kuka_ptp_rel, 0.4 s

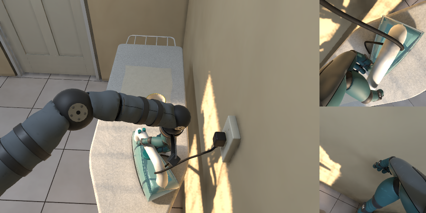R joints 154 6 -96 62 -65 100 -124, 382 21 1421, 0 0 -100, 100 0 0, 96, tips 15 -12 123, 21 106 124, 4 106 125, -13 107 122, -28 104 102. L joints -64 133 15 55 121 -70 -9, 376 510 996, -76 19 -62, -65 -20 73, 53, tips 15 -12 124, 20 -77 125, 4 -82 125, -12 -82 122, -27 -85 109. Torso joints 801. Camera 404 78 1653, 0 68 -73, 100 3 4

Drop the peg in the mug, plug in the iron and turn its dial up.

R: PTP_REL {A1 -0.07, A2 -0.10, A3 -0.04, A4 -0.18, A5 -0.03, A6 0.00, A7 -0.09}
L: PTP_REL {A1 2.30, A2 0.20, A3 -0.88, A4 4.63, A5 -1.14, A6 0.76, A7 3.41}
L: GRIP(59.3)
L: SET_index({index_x 0.7, index_y -3.3, index_z 0.7})
